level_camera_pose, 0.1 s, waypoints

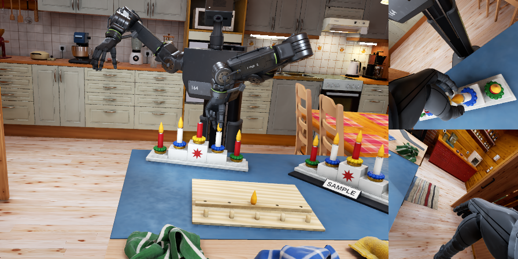R -336 144 1372, 0 100 0, -42 0 -91, 81, tips 13 -10 103, 18 89 104, 3 90 105, -11 90 102, -24 88 86. L 115 323 1250, 9 93 -37, 21 -38 -90, 29, tips 13 -18 104, 20 -60 105, 5 -60 105, -8 -34 52, -18 -33 46. Base. Camera 480, 2 26 96, 100 -7 0
R416536593500600500458500409081t500500500i500500500m500500500r500500500l500500500 L529581563509593463521462410029t500500500i500500500m500500500r500500500l500500500 B500500500

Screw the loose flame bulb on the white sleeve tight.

L529581562534593485585463463029m500501500r500500502l500500503
